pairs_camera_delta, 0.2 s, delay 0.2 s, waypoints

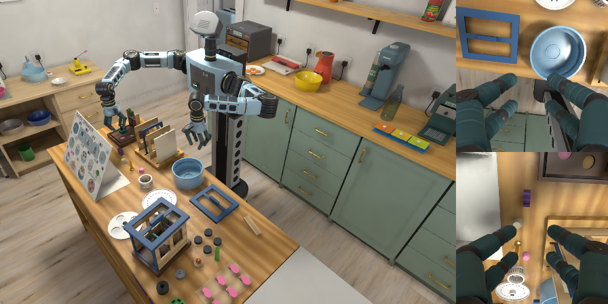R -604 -136 1566, 7 82 57, 65 -47 60, 35, tips 19 -25 131, 19 25 131, -19 25 131, -19 -25 131. L -141 -41 1340, -4 77 63, -79 -41 45, 33, tips 19 25 131, 19 -25 131, -19 -26 131, -19 26 131. Base. Camera 1100, 4 -77 -63

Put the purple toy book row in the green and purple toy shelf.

R: position x=-1 y=+0 z=+1 rotation rx=-0.1 ry=+0.0 rz=-0.1 grip=+1 index index_x=+0 index_y=+0 index_z=+0 middle middle_x=+0 middle_y=+0 middle_z=+0 ring ring_x=+0 ring_y=+0 ring_z=+0 | L: position x=-1 y=-1 z=+0 rotation rx=-0.1 ry=-0.6 rz=-0.6 grip=+1 index index_x=+0 index_y=+0 index_z=+0 middle middle_x=+0 middle_y=+0 middle_z=+0 ring ring_x=+0 ring_y=+0 ring_z=+0 | base forward=+18 left=+27 turn_left=-2.5
